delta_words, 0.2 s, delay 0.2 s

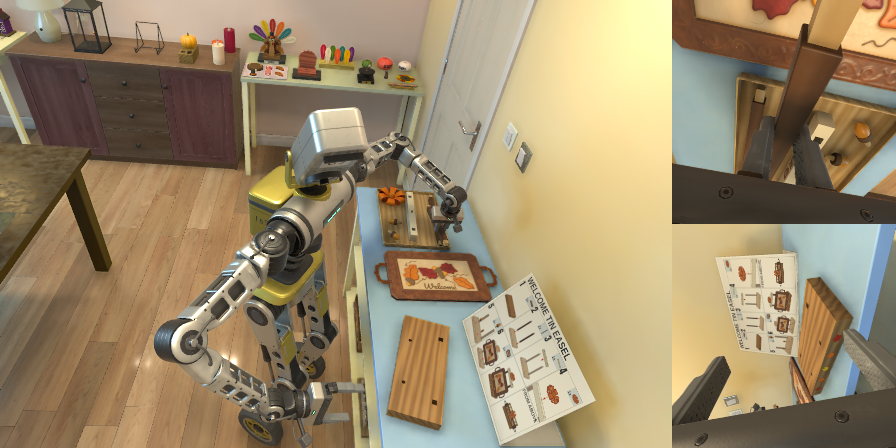R 145 1074 545, 95 23 18, -21 97 -16, 110. L 512 1100 1274, 3 96 27, -100 3 0, 19. Base. Camera 1233, 6 66 75, 100 -10 0

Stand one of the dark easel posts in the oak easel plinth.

R right 0 L left 1 up 48 near 92 tipnear 10 cw 1 tipright 1 close 19 B500500500
